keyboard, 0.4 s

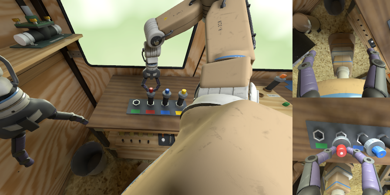R 29 391 454, 2 100 0, 100 -2 -1, 21, tips 0 -19 145, 0 19 146. L -253 289 115, 0 100 0, 62 0 79, 126, tips 0 75 146, 0 -74 147. Base. Head -52 45. Camera 542, 0 71 70, 100 0 0

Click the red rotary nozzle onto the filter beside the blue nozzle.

R> w1 z7 thumb 0 -2 0 index 0 4 0
